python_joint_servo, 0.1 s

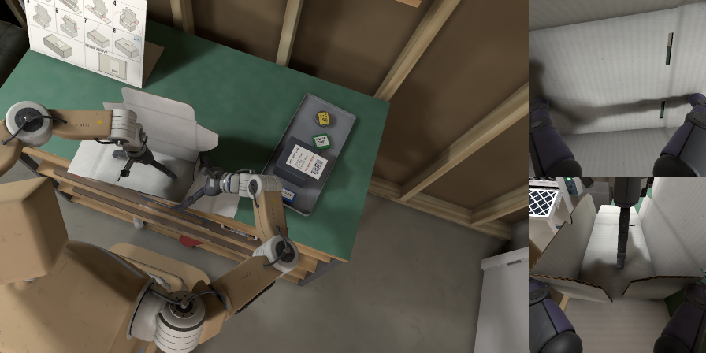R joints 55 35 -64 73 -57 29 116, 417 -94 43, -5 88 -46, 100 5 -1, 126, tips 0 -98 128, 0 100 130. L joints 90 -9 -114 60 -68 10 71, 422 49 -4, 0 -1 -100, 1 100 -1, 126, tips 0 101 126, 0 -103 128. Torso joints 490. Base. Camera 39 -371 1230, 37 3 -93, 32 -94 9
right.servo_j([0.959, 0.612, -1.123, 1.272, -0.993, 0.498, 2.032])
right.gripper.move(0.126)
right.move_thumb(0.000, -0.098, 0.128)
right.move_index(0.000, 0.100, 0.130)
left.servo_j([1.576, -0.153, -1.985, 1.054, -1.190, 0.181, 1.235])
left.gripper.move(0.126)
left.move_thumb(0.000, 0.101, 0.126)
left.move_index(0.000, -0.103, 0.128)
torso.move(0.490)
base.move(0.000, 0.000, 0.000)

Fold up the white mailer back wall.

right.servo_j([0.975, 0.609, -1.135, 1.263, -1.008, 0.511, 2.016])
right.move_thumb(0.000, -0.095, 0.131)
right.move_index(0.000, 0.093, 0.136)
left.servo_j([1.561, -0.180, -2.002, 1.017, -1.187, 0.188, 1.230])
left.move_thumb(0.000, 0.096, 0.130)
left.move_index(0.000, -0.098, 0.132)
